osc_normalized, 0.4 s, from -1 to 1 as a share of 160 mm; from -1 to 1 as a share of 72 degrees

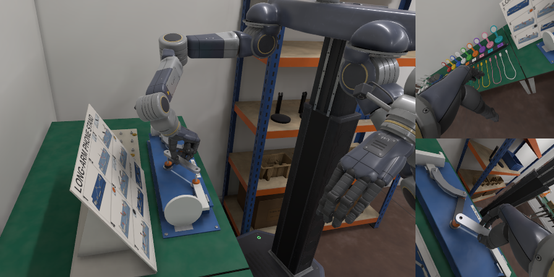R 428 -90 114, -1 0 -100, -96 -28 0, 19, tips 15 29 124, 24 62 125, 6 63 125, -10 43 56, -22 42 51. L 337 398 279, 0 0 -100, -100 0 0, 96, tips 15 12 123, 21 -106 124, 4 -106 125, -13 -107 122, -28 -104 102. Base. Camera 781 628 613, -47 -75 -47, -87 50 6

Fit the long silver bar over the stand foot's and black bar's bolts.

[-0.006, 0.004, -0.053, -0.006, -0.007, -0.006, 0.92, 0.000, 0.000, 0.000, 0.000, 0.000, 0.000, 0.000, 0.000, 0.000, 0.000, 0.000, 0.000, 0.000, 0.000, 0.000, 0.000, 0.000, 0.000, 0.000, 0.000, 0.000, -1.00, 0.000, 0.000, 0.000, 0.000, 0.000, 0.000, 0.000, 0.000, 0.000, 0.000, 0.000, 0.000, 0.000, 0.000, 0.000, 0.000, 0.000, 0.000]
